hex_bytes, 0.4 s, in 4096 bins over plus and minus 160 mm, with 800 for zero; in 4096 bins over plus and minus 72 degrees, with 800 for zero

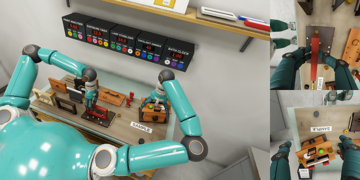R 191 597 493, 0 100 0, -94 0 33, 126, tips 0 -75 146, 12 74 147, -12 74 147. L -174 699 573, 1 100 -4, 33 3 94, 12, tips 0 15 144, 12 -15 146, -12 -15 146. Base. Camera 823, 9 68 73, 99 -13 0

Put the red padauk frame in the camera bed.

8008008008008008000008008008008008008008008008007FF802833800800800F958008D3864800754846800754847800800800
